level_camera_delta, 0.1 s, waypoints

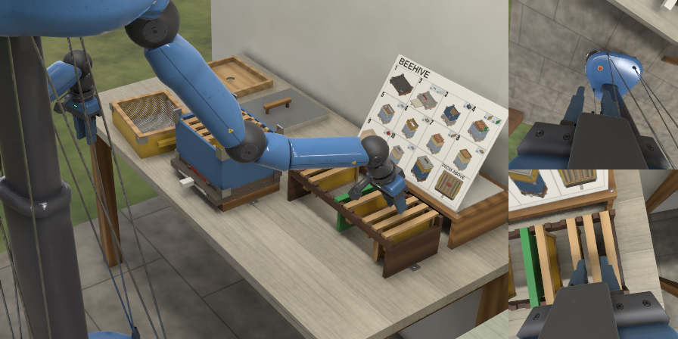R 379 1208 1704, 38 88 27, 57 0 -82, 27. L -454 1144 1926, 0 100 1, 77 1 -64, 32. Base. Camera 1381, 0 54 84, 100 -1 0

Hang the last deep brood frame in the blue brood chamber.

R500530501499500501500 L501500499500501499500 B500500500
